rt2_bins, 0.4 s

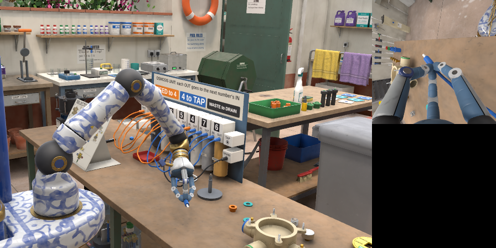R 454 -166 123, -37 -67 -65, 32 56 -76, 1, tips 0 -9 145, 7 1 148, -9 1 148. Base. Camera -372 -1169 741, 61 75 -26, 78 -62 4

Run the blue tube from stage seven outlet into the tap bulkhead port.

0 169 157 166 131 126 193 255 128 128 128 128 128 128 128 128 128 128 128 128
